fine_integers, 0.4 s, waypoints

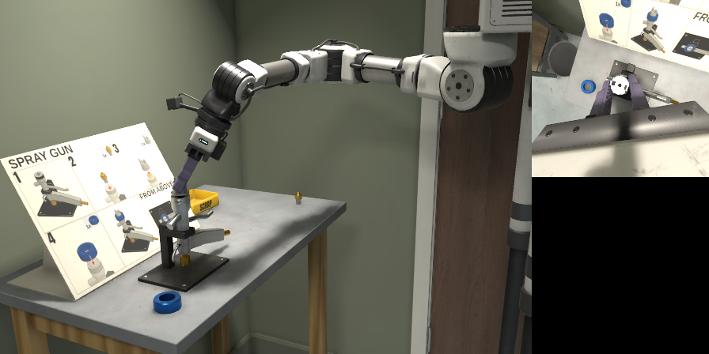R 779 215 997, 47 20 -86, 37 -93 0, 28. Base. Camera 273 1129 1284, 32 -91 -26, -94 -33 -3
77917,21514,99678,-28762,-5577,-7936,2784,0,0,0

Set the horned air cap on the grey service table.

77714,20416,102866,-28772,-5773,-7871,0,-68,7,0
